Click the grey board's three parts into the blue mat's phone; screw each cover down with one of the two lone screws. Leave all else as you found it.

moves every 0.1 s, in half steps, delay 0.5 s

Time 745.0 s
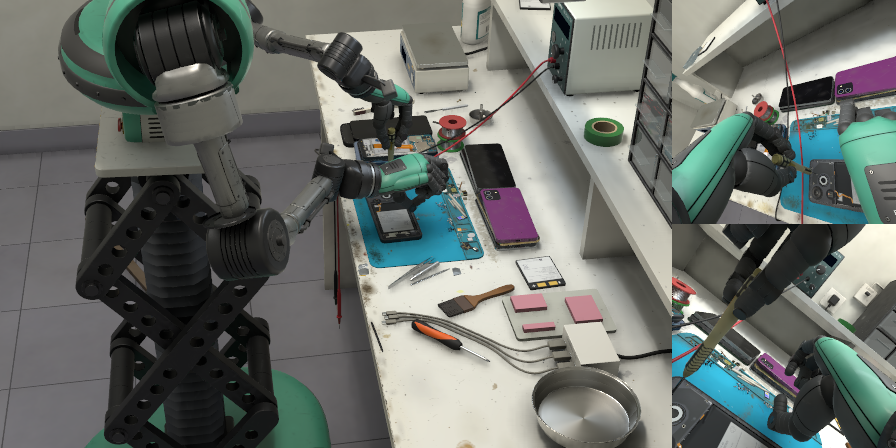C536 R541771649558579520575439526015t517526606i517568608m507544574r490540566l479539559e469727554 L523754666499600500423500436006t515464624i523443625m506442625r490459560l478460554e450718716

L500500500500534500500t501492498i500504499r500499498l500499499
L500500502500560502500m500504499l501499498
L498500502498582502500t501491497i499505498m500505498r500499497
L498500502498594502500l500499498
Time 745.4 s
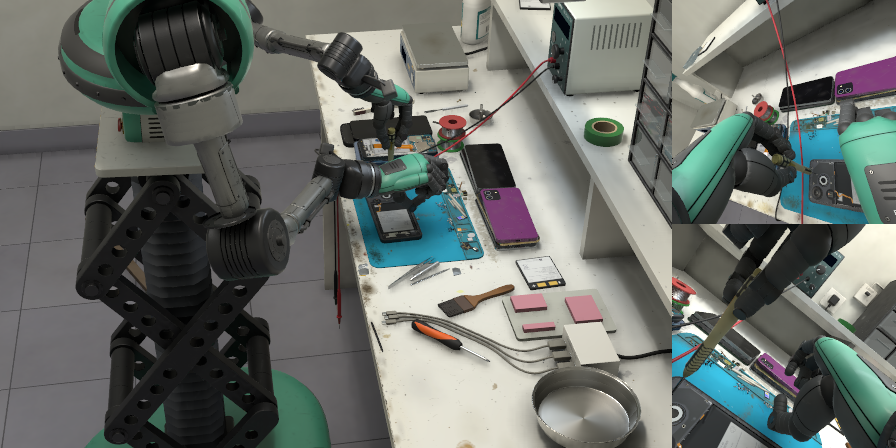C536 R541771649558579520575439526015t517526606i517568608m507544574r490540566l479539559e469727554 L523754666499600500423500436006t515464624i523443625m506442625r490459560l478460554e450718716

L498500502498598502500r500499498
L500500502498600502500t501491497
L500502502496600502500t501490496
L500502504496598502500t501489496i499505498m500505498
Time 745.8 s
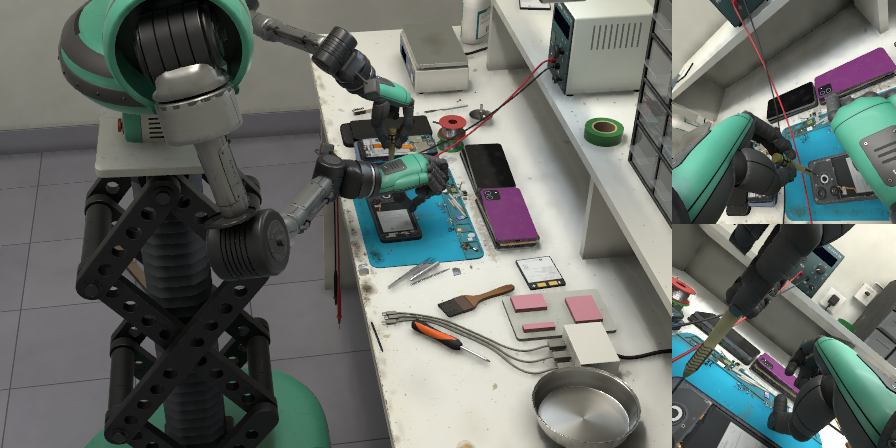C536 R541771649558579520575439526015t517526606i517568608m507544574r490540566l479539559e469727554 L523754667499600500404499472005t515463624i524444625m506442625r490458558l479459553e447711727

L502502504496598500500i499506498
L504502504498598500500t501488496m500506498
L504502504498598502500i498506498
L502502500498600502500
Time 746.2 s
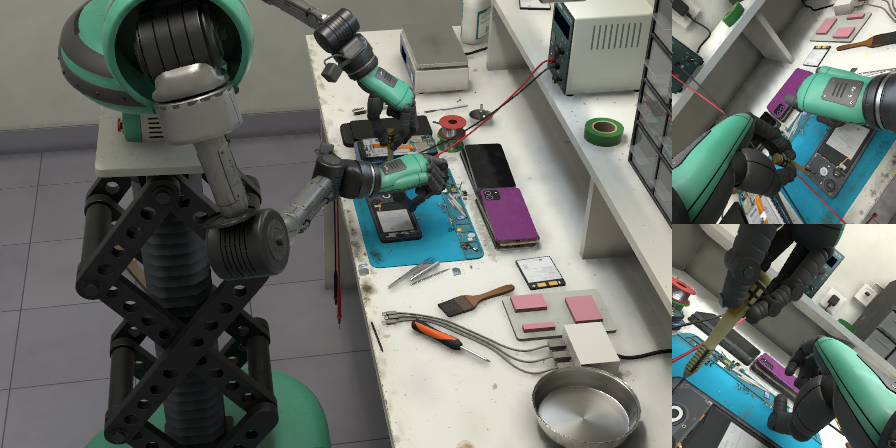C536 R541771649558579520575439526015t517526606i517568608m507544574r490540566l479539559e469727554 L523754666497600501410497544005t516463624i524444625m506443624r490457556l478458551e446694740

L500502498498600502500
L500502500498600502500
L500504500500600502500
L500504498500600502500
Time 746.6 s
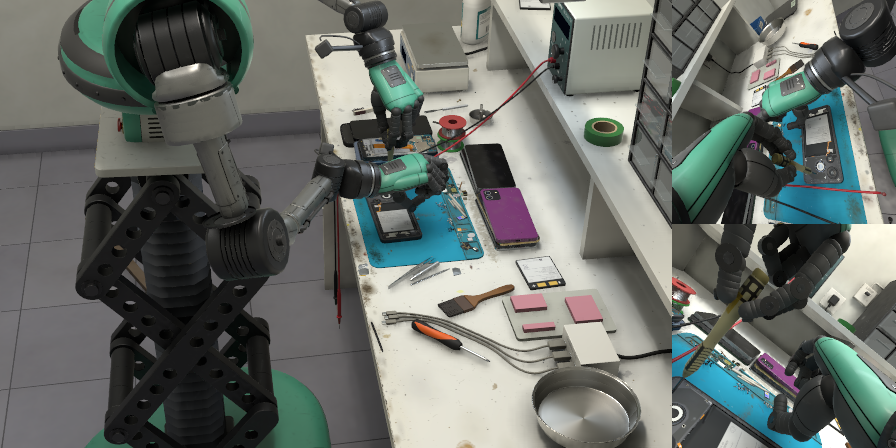C536 R541771649558579520575439526015t517526606i517568608m507544574r490540566l479539559e469727554 L523754667498600502461498592004t516463624i524444625m506443624r490457556l478458551e453689742

L500502498500600502500
L500504500502600502500
L500504500502600502500
L500502500502600502500
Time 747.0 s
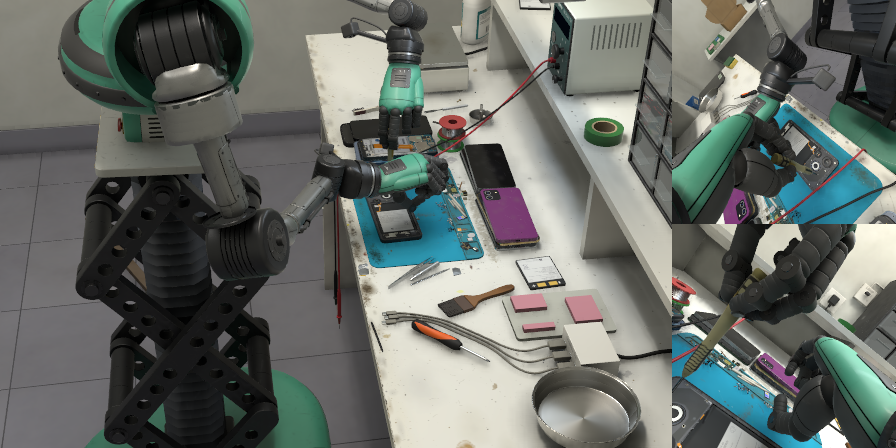C536 R541771649558579520575439526015t517526606i517568608m507544574r490540566l479539559e469727554 L523754667499600501533499595004t516463624i523444625m506443625r490457556l478458551e466694734

L500502498502600502500
L502502498502600500500
L502502498502600500500
L500502500502590500500
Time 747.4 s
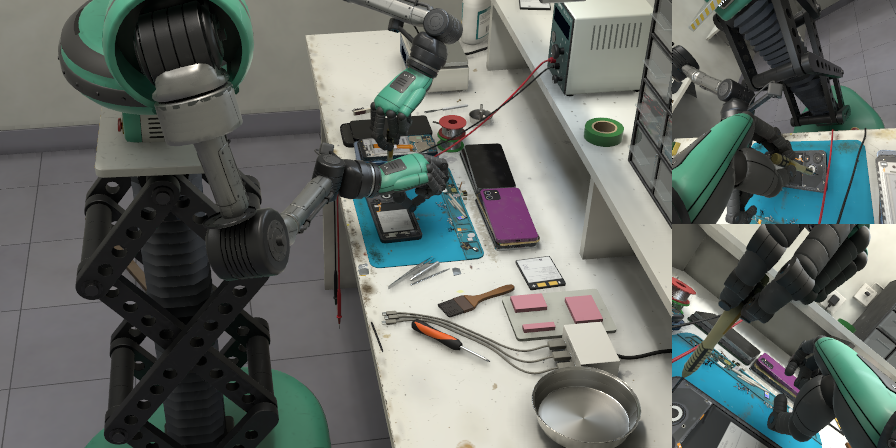C536 R541771649558579520575439526015t517526606i517568608m507544574r490540566l479539559e469727554 L523754667500600501587500549004t516463624i523444625m506443625r490457556l478458551e480695723

L500500500502574500500
L500500500502548500500
L500500500502522500500
Lt501490497i499505499m500505498
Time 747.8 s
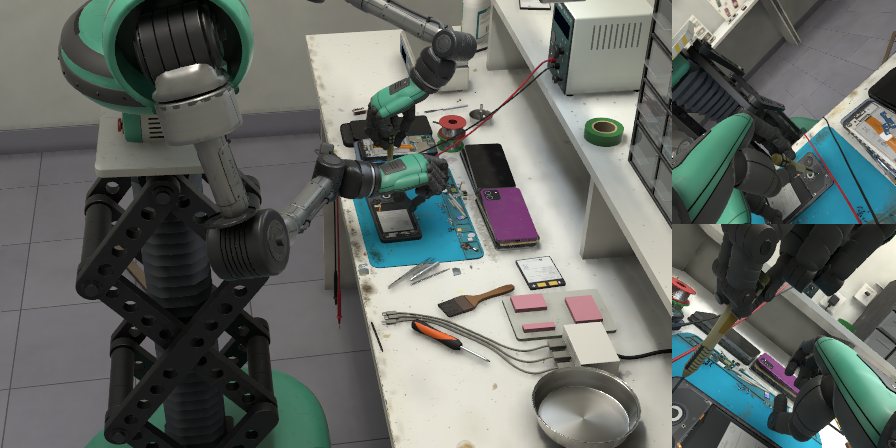C536 R541771649558579520575439526015t517526606i517568608m507544574r490540566l479539559e469727554 L524754667501600500597499478004t516463624i523444625m506443625r490457556l478458551e489693714

Lt501488496i499506498m500506497
hold
L500496500t500491497i499505498m499505498
L500492500t500494498i499503499m499503498e508484502
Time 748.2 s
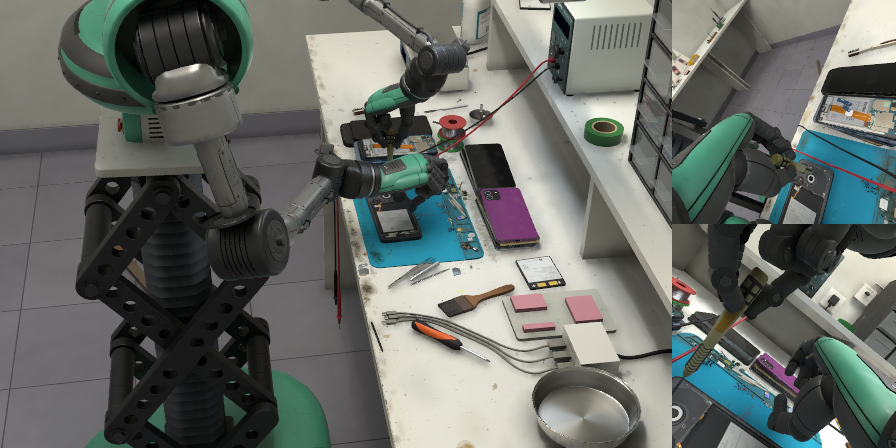C536 R541771649558579520575439526015t517526606i517568608m507544574r490540566l479539559e469727554 L523754667501600501583499444004t516463624i523444625m506443625r490457556l478458551e492690713

L500490500500488500500t500497499i499502499m500502499e510476504
L500494500500464500500m500501499r500501501l501501501e502488508
L500498502498436500500t500497500i500501500m500501500r500501502l501501502
L500500504498412498500r500501503
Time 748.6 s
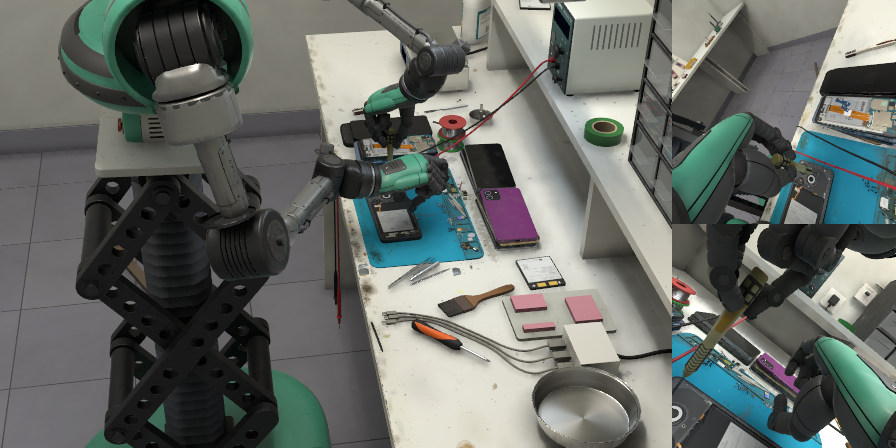C536 R541771649558579520575439526015t517526606i517568608m507544574r490540566l479539559e469727554 L523754667501600501582500443005t516463624i524444625m507443625r490457556l478458551e492690712

L500498504498398498500l500501502
L498498504498392500500e456508548
L496500504498392500500
L496498502498394498500
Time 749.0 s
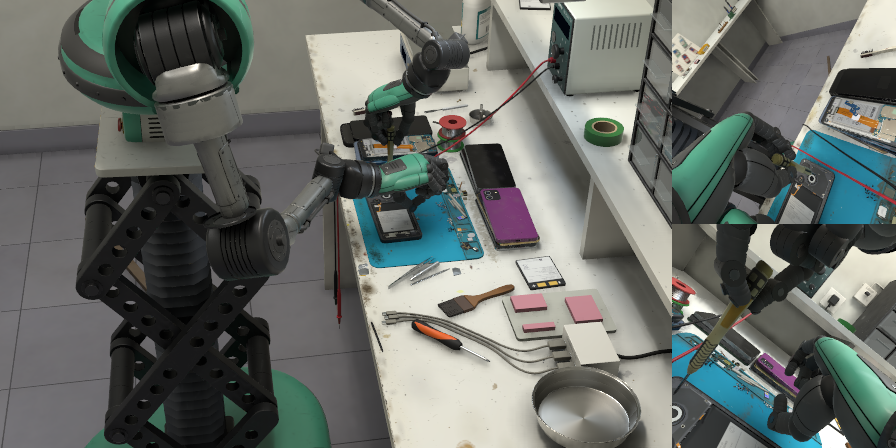C536 R541771649558579520575439526015t517526606i517568608m507544574r490540566l479539559e469727554 L523752667501600501594499466006t515464624i523444625m506443624r490458557l478459552e492688714

L498498502498394498500
L498498502496392498500e423490561
L496500500496392496500
L496500498498394496500
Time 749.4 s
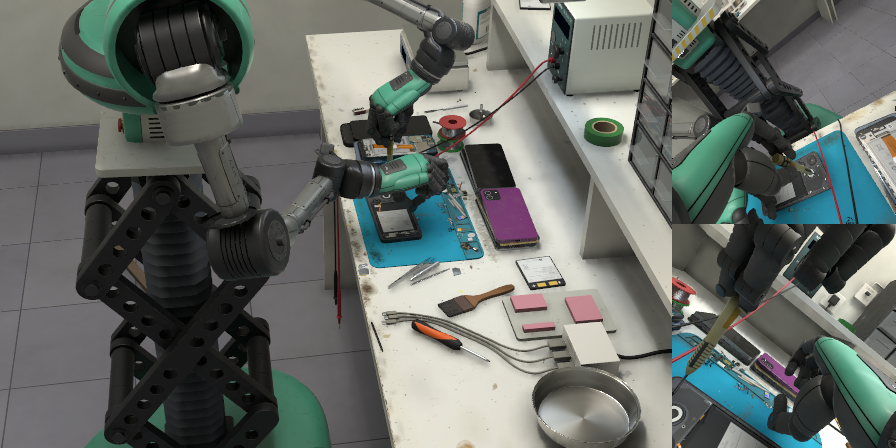C536 R541771649558579520575439526015t517526606i517568608m507544574r490540566l479539559e469727554 L523752668501600502591499542006t515464625i524443626m506442625r490458559l478460554e483690724

L496500498498396498500
L498498498498402498500
L498500498498406498500
L498500496498408498500e447504512
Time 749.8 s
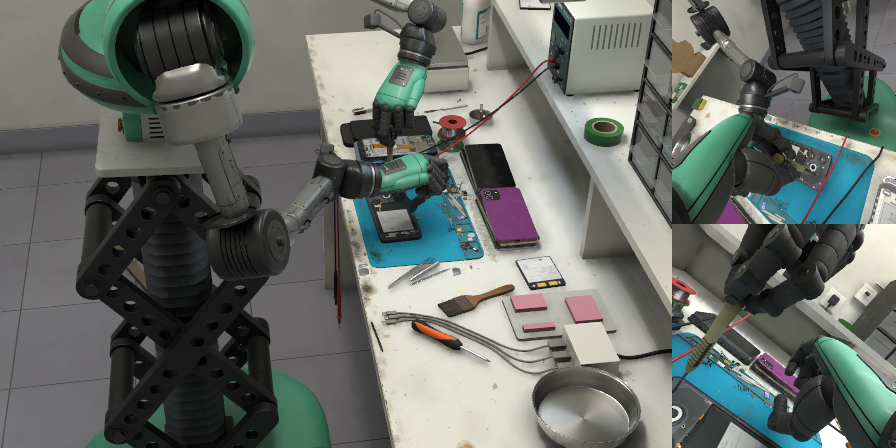C536 R541771649558579520575439526015t517526606i517568608m507544574r490540566l479539559e469727554 L523752668501600501533499594006t515464625i524443626m506442625r490458559l478460554e467689736

L498500492498408498500e446538496
L498500492500402496500e443572475
L502500496500396496500e452586458
L504498500500392496500
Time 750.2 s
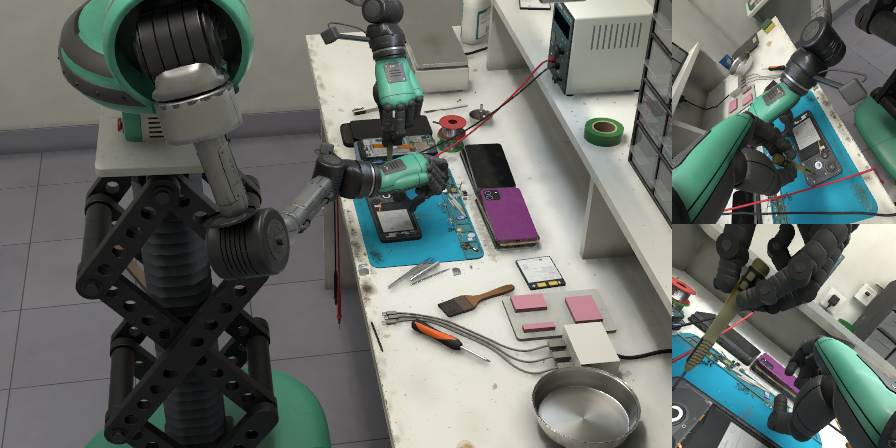C536 R541771649558579520575439526015t517526606i517568608m507544574r490540566l479539559e469727554 L522752668500600501460499592006t515464625i524443626m506442625r490458559l478460554e454685744

L504498498502390498500
L504500498502390498500
L504500498502392498500
L502500498502408500500e525568403
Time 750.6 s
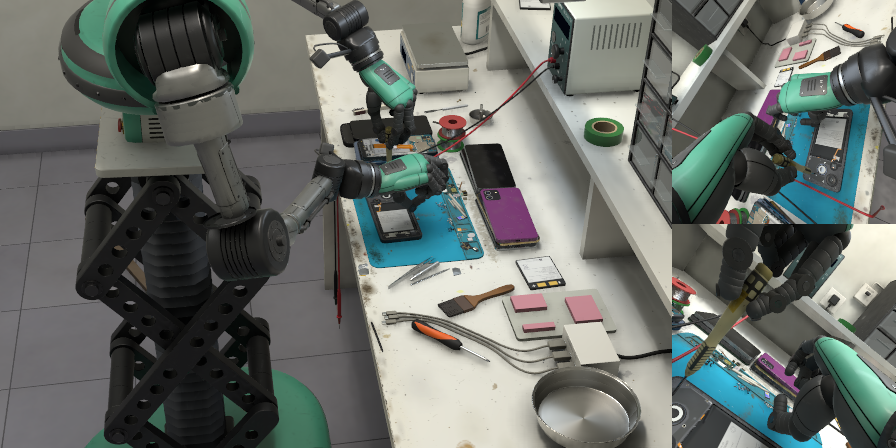C536 R541771649558579520575439526015t517526606i517568608m507544574r490540566l479539559e469727554 L522753667499600500410499543006t515464625i524443626m506442625r490458559l478460554e443697739

L500500496502430500500
L500500498502460500500
hold
hold
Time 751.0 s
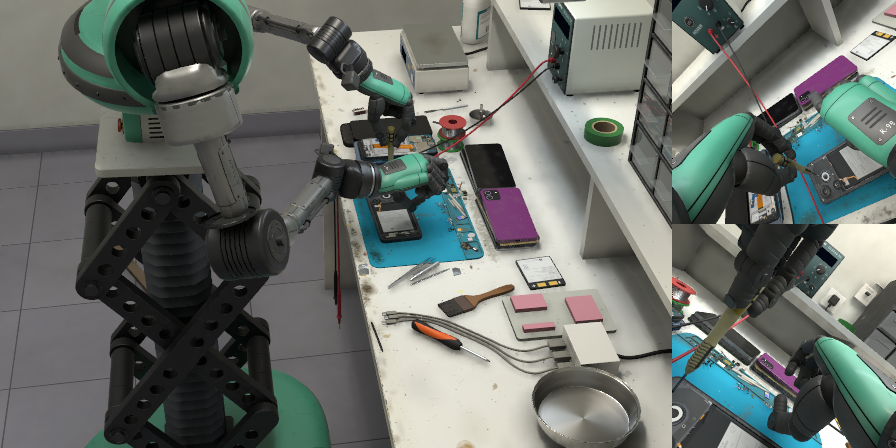C536 R541771649558579520575439526015t517526606i517568608m507544574r490540566l479539559e469727554 L523753667500600499406500465006t515464625i524443626m506442625r490458559l478460554e442716721

L500500500
hold
L500500498
hold
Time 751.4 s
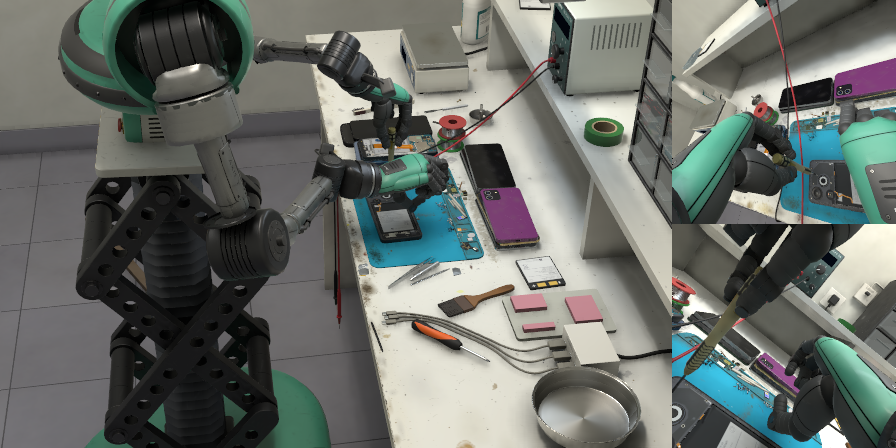C536 R541771649558579520575439526015t517526606i517568608m507544574r490540566l479539559e469727554 L523753666500600500423500436006t515464625i524443626m506442625r490458559l478460554e445722711

hold
hold
hold
L498500500
hold
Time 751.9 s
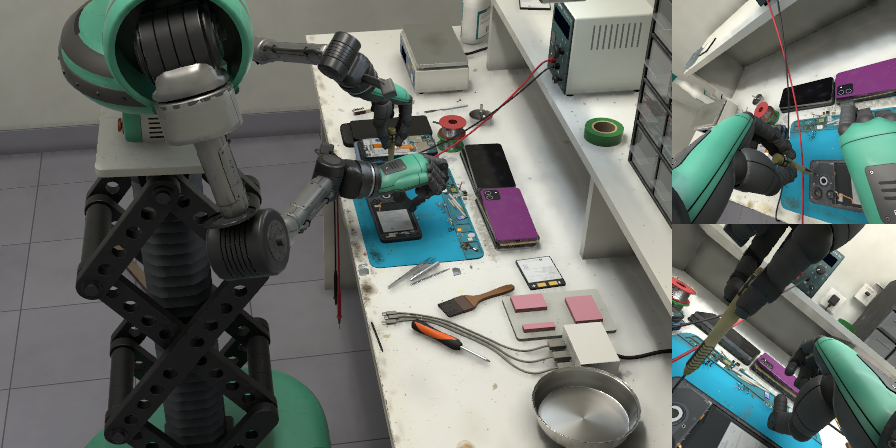C536 R541771649558579520575439526015t517526606i517568608m507544574r490540566l479539559e469727554 L523753666500600500423500437006t515464625i524443626m506442625r490458559l478460554e445723711

hold
hold
hold
L502500498
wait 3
L498498500
hold
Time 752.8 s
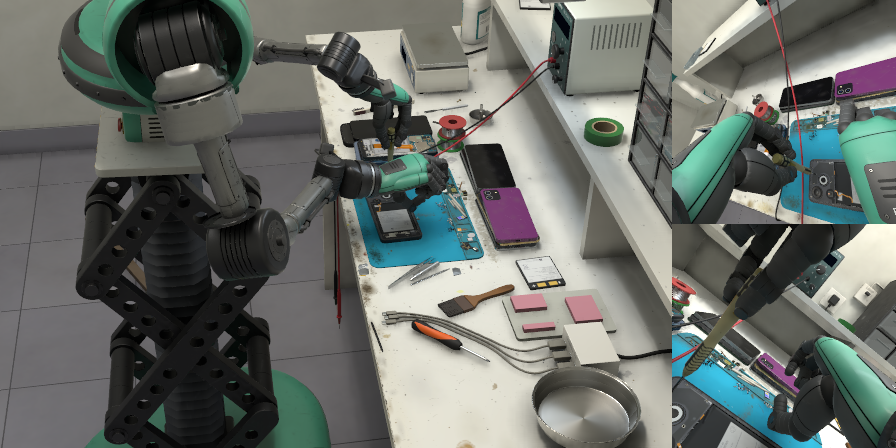C536 R541771649558579520575439526015t517526606i517568608m507544574r490540566l479539559e469727554 L523753666500600500423500437006t515464625i524443626m506442625r490458559l478460554e445723710

hold
hold
hold
L500500502
hold
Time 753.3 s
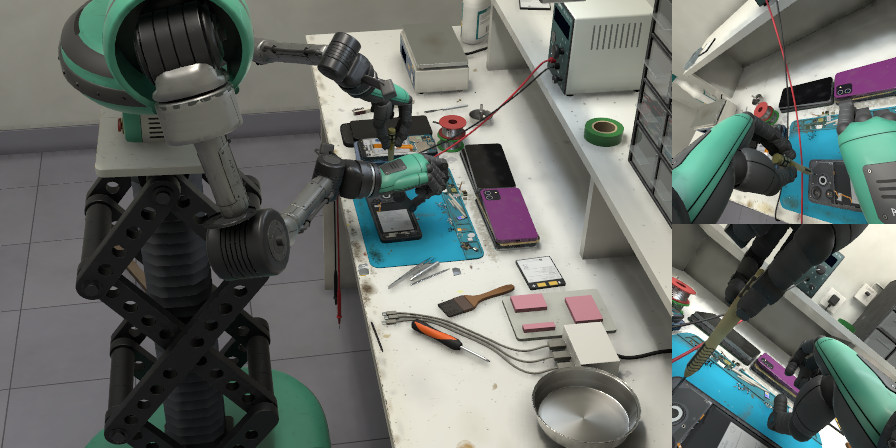C536 R541771649558579520575439526015t517526606i517568608m507544574r490540566l479539559e469727554 L523753666500600500423500437006t515464625i524443626m506442625r490458559l478460554e445723710

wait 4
L502500498
hold
hold
hold
L498498500
hold
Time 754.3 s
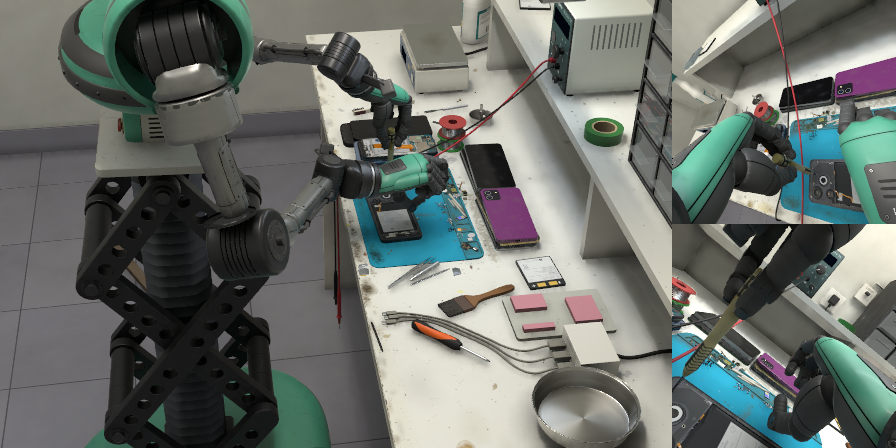C536 R541771649558579520575439526015t517526606i517568608m507544574r490540566l479539559e469727554 L523753666500600500423500437006t515464625i524443626m506442625r490458559l478460554e445723710

hold
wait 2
L500500502
hold
hold
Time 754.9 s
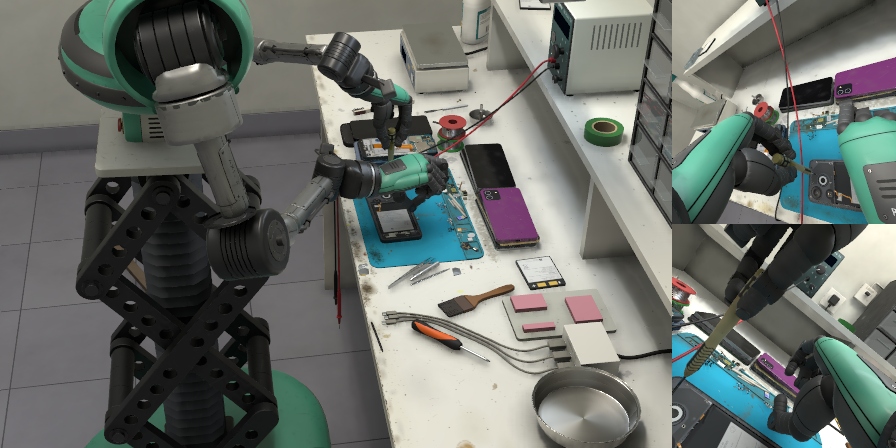C536 R541771649558579520575439526015t517526606i517568608m507544574r490540566l479539559e469727554 L523753666500600500423500437006t515464625i524443626m506442625r490458559l478460554e445723710

hold
hold
L500500500
L500502500
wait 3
L500498500
L500494500
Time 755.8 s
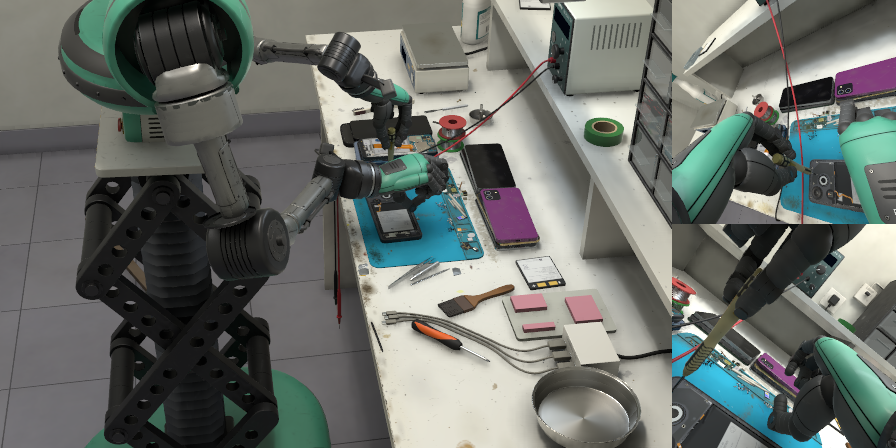C536 R541771649558579520575439526015t517526606i517568608m507544574r490540566l479539559e469727554 L523754666500600500423500437006t515464625i524443626m506442625r490458559l478460554e445723711

L500494498
hold
L500500498
hold
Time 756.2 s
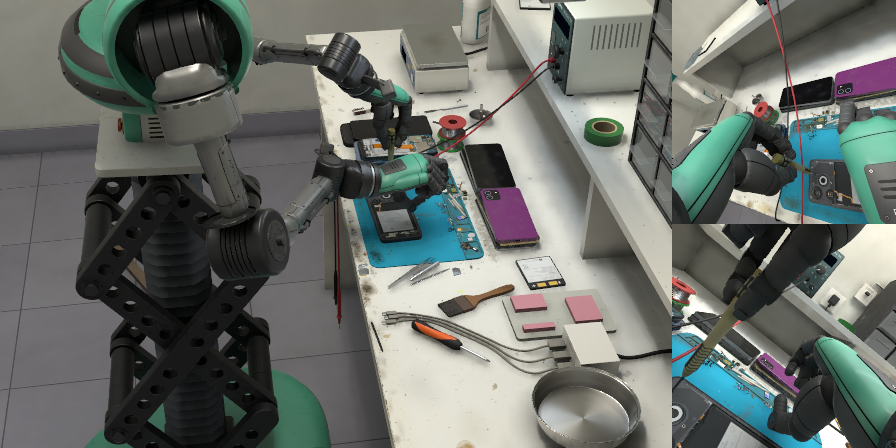C536 R541771649558579520575439526015t517526606i517568608m507544574r490540566l479539559e469727554 L523754666500600500423500437006t515464625i524443626m506442625r490458559l478460554e445723711

hold
hold
hold
hold
hold
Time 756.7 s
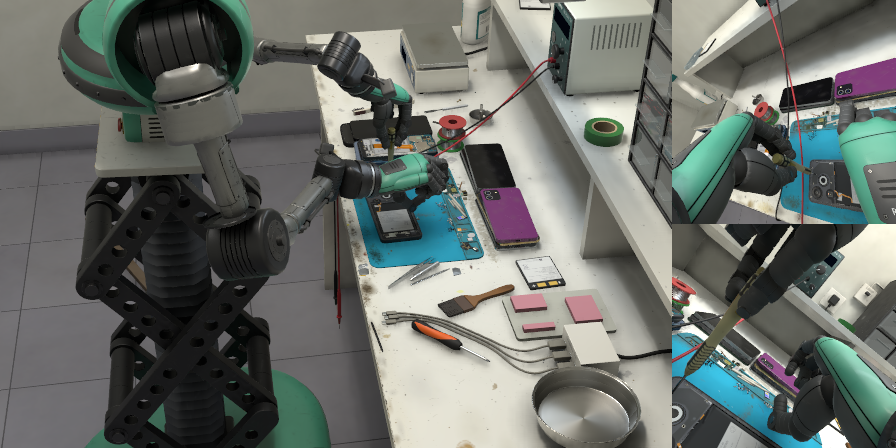C536 R541771649558579520575439526015t517526606i517568608m507544574r490540566l479539559e469727554 L523753666500600500423500437006t515464625i524443626m506442625r490458559l478460554e445723710

L502500500
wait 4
L498498502
hold
L498500500
hold
hold
hold
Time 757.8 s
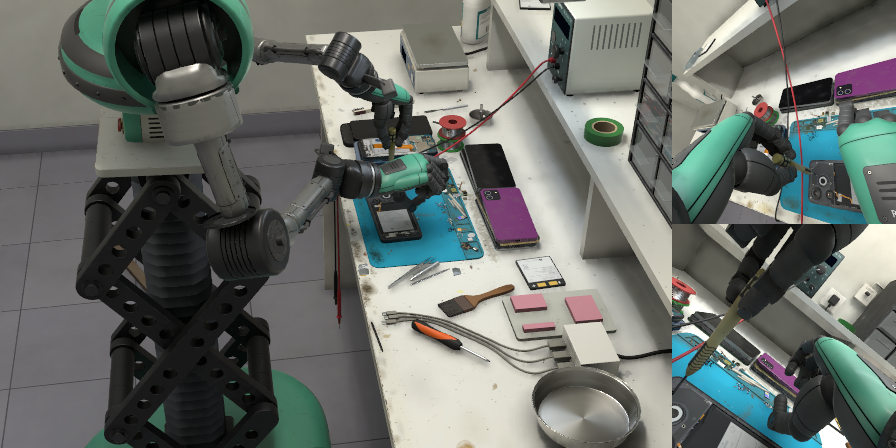C536 R541771649558579520575439526015t517526606i517568608m507544574r490540566l479539559e469727554 L523753666500600500423500437006t515464625i524443626m506442625r490458559l478460554e445723710

hold
hold
hold
L502500498
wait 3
L498498500
hold
hold
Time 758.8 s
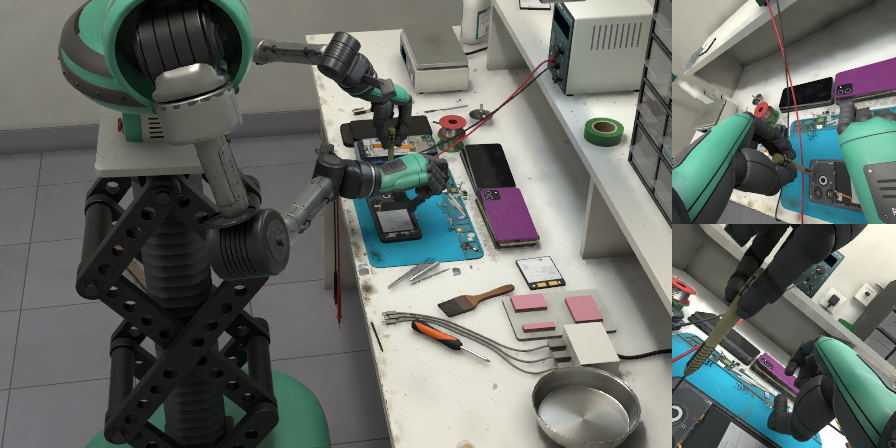C536 R541771649558579520575439526015t517526606i517568608m507544574r490540566l479539559e469727554 L523753666500600500423500437006t515464625i524443626m506442625r490458559l478460554e445723710

L500500502
hold
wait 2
L500502500
hold
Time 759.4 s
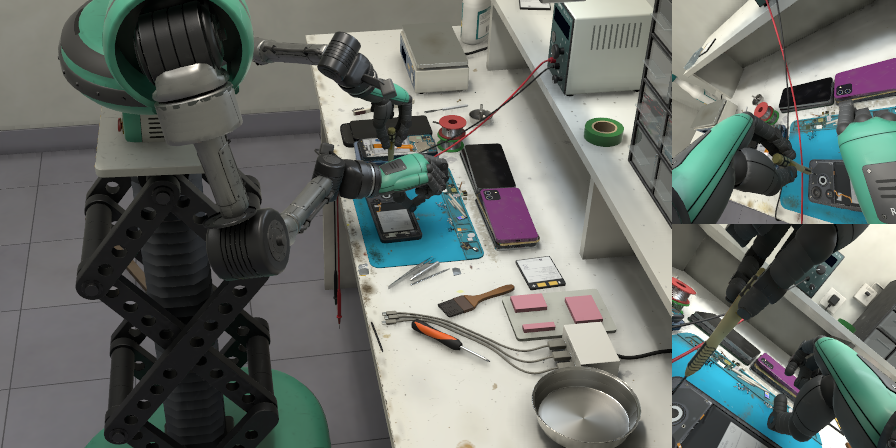C536 R541771649558579520575439526015t517526606i517568608m507544574r490540566l479539559e469727554 L523753666500600500423500437006t515464625i524443626m506442625r490458559l478460554e445723710

hold
hold
L500502500
hold
hold
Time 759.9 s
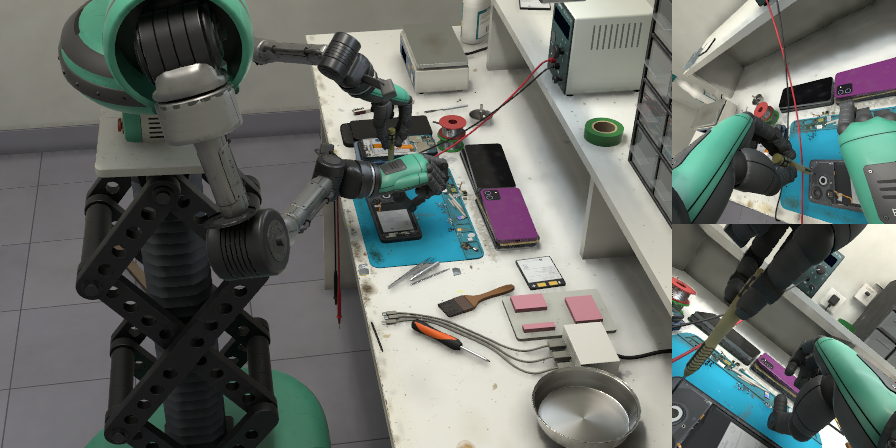C536 R541771649558579520575439526015t517526606i517568608m507544574r490540566l479539559e469727554 L523754666500600500423500437006t515464625i524443626m506442625r490458559l478460554e445723710

L498500500500504500500
L500500500500522502500
L500500502500546502500
L500500502498570502500
L498500504498588502500
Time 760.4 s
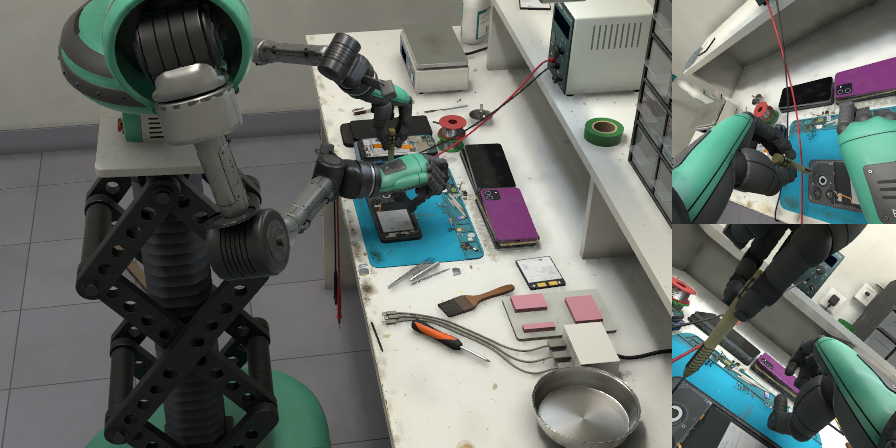C536 R541771649558579520575439526015t517526606i517568608m507544574r490540566l479539559e469727554 L523754666500600500423500437006t515464625i524443626m506442625r490458559l478460554e445723710

L498502504498598502500
L500500502496600504500
L500500502496600504500
L500500502496598502500
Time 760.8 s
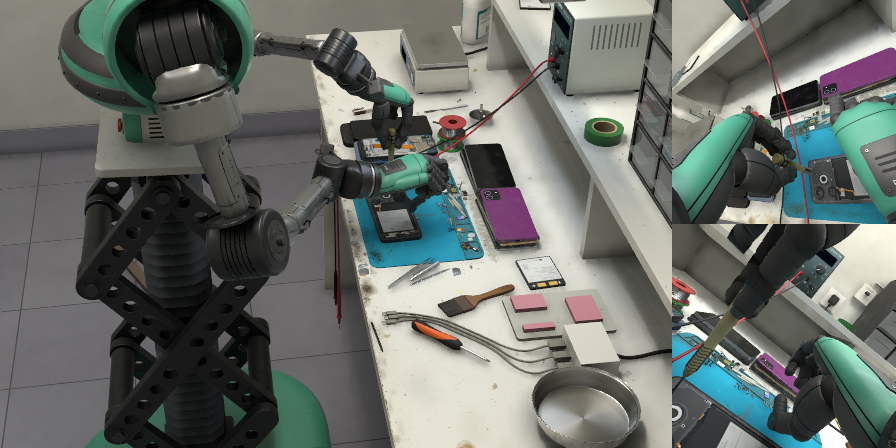C536 R541771649558579520575439526015t517526606i517568608m507544574r490540566l479539559e469727554 L523754666499600500407499464006t515464625i524443626m506442625r490458559l478460554e442718719

L502502504496598502500
L504500504496598502500
L504500504496598502500
L502500502498600502500
